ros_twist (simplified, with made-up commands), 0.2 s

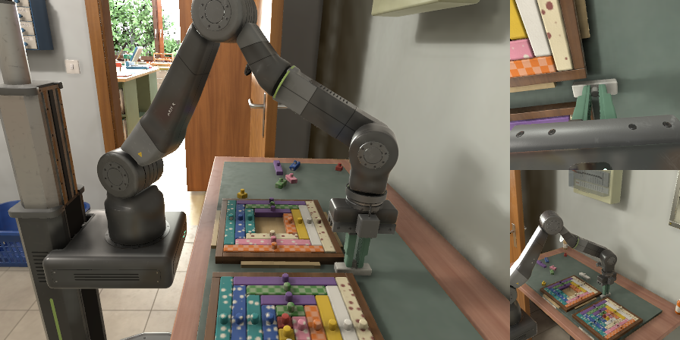R 553 -258 45, 0 0 -100, 100 -5 0, 11. Base. Camera 326 -776 427, 5 93 -36, 100 -4 4

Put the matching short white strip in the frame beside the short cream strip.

twist: {linear: {x: 0.000, y: 0.000, z: 0.000}, angular: {x: 0.01, y: 0.01, z: 0.00}}
gripper: {position: 0.008}
cmd_vel: {linear: {x: 0.000, y: 0.000}, angular: {z: 0.00}}
